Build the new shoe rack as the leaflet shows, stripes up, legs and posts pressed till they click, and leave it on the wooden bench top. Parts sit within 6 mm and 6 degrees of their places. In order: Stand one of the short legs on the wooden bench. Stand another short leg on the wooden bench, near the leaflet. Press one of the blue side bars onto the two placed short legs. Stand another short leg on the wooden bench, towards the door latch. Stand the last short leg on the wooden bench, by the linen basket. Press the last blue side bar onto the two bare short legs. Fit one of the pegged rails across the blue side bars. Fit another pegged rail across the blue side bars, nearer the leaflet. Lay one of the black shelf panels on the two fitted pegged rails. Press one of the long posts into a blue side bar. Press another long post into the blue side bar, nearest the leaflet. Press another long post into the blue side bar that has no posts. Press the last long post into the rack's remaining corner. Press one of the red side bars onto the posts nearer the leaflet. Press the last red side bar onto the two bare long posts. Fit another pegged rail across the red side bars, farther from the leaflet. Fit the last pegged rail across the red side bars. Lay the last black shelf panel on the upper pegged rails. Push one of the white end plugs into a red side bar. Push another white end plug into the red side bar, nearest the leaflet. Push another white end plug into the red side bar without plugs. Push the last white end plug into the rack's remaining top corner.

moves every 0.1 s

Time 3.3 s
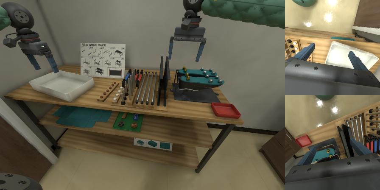C536 R548544378500600500404500529110e649509304 L382558379500600500404500529110e320508268 E517536

R501498499 L501498498
L501497498
R500495498e497499504 L500495499e500500507
R500492498e497495504 L500492499e500496507
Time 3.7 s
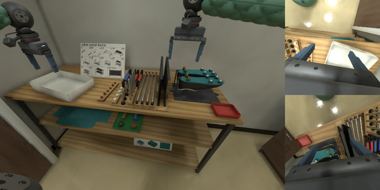C536 R548544378500600500404500529110e649510304 L382558379500600500404500529110e320508268 E517536

R501488498e497492504 L501489498e500493507
R501486498e497489504 L501485498e500490507
R501483499e497486504 L501482498e500487507
R501480499e497484505 L501480498e500485507
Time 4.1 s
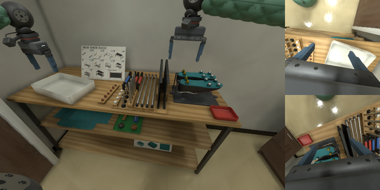C536 R548543378500600500404500529110e649510304 L382557379500600500404500529110e320509268 E517536

R501477499e497482505 L500477498e500484508
R501474498e496480504 L500474499e500482508
R500475498e496481504 L501474499e500482508
R501476499e496481504 L501475498e500482508
